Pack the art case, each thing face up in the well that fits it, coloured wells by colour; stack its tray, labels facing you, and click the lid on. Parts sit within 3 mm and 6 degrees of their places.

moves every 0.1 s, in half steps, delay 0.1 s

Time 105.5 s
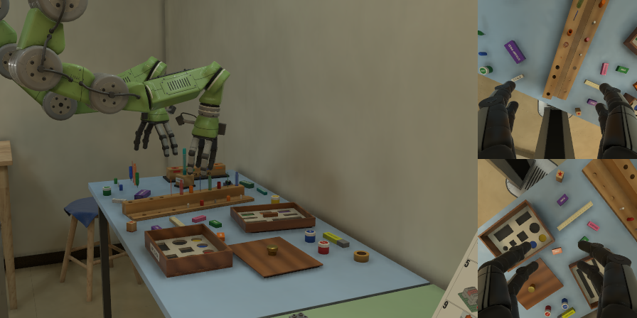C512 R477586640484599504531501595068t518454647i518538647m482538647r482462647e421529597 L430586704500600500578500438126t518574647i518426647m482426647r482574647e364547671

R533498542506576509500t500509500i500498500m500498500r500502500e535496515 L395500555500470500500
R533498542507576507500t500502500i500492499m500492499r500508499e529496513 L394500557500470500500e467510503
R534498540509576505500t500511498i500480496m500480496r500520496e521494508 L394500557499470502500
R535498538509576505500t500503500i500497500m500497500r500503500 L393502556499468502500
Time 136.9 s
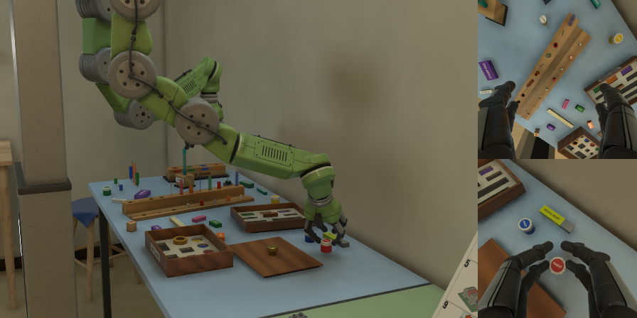C512 R562622602525582552591499459011t518487647i518513647m482520649r482479649e475542561 L477587713500600500591500459126t518574647i518426647m482426647r482574647e424551664

R507428384501510494500
R499440378501512494500
R491458383499512496500
R480478387499512496500
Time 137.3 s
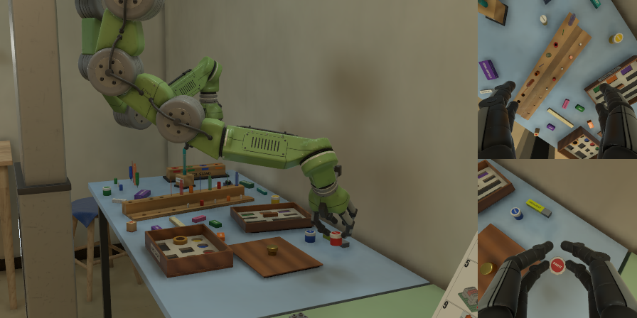C512 R563609577532581550587495451010t518487647i518513647m482520649r482479649e468540555 L477586713500600500591500459126t518574647i518426647m482426647r482574647e424551664

R473492390499512496500
R464498395499512496500e465510488
R453500399499512494500
R443502404499512496500
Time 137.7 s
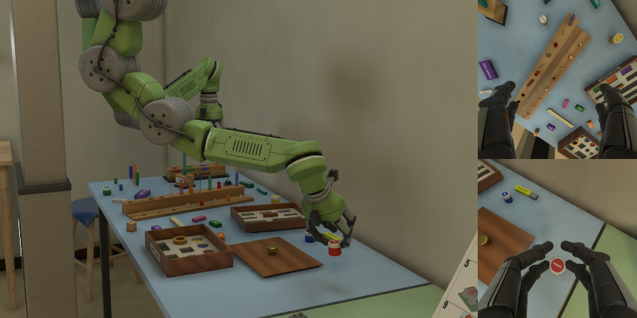C512 R555608554540579546582492444010t518487647i518513647m482520649r482479649e460541552 L477587713500600500591500459126t518574647i518426647m482426647r482574647e424551664

R436500409497512495500
R427500413497512495500
R418500418497512495500
R409500422499512496500
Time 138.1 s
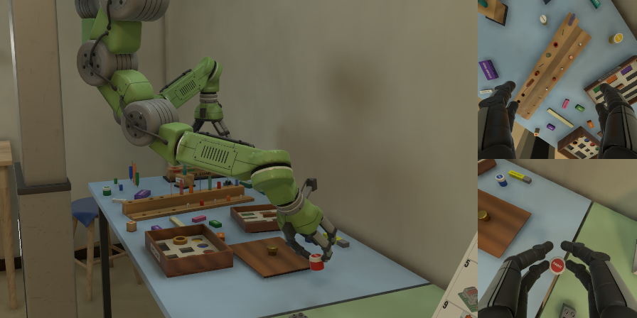C512 R538608533547578541576487436010t518487647i518513647m482520649r482479649e451541554 L477586713500600500591500459126t518574647i518426647m482426647r482574647e424551664

R402500427499512496500
R407500438499512496500
R419502452498510498500
R446502471
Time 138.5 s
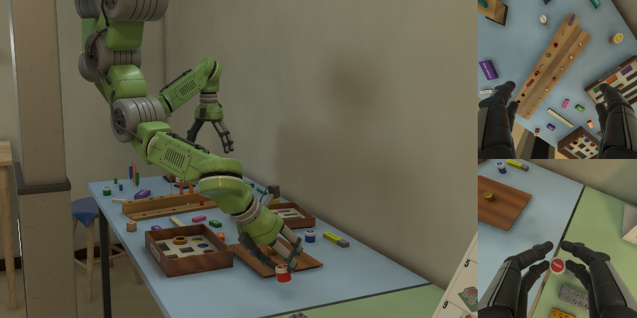C512 R522608522553577537570485431010t518487647i518513647m482520649r482479649e445541559 L477587713500600500591500459126t518574647i518426647m482426647r482574647e424551664

R470500483498502500500
R487500492
hold
hold
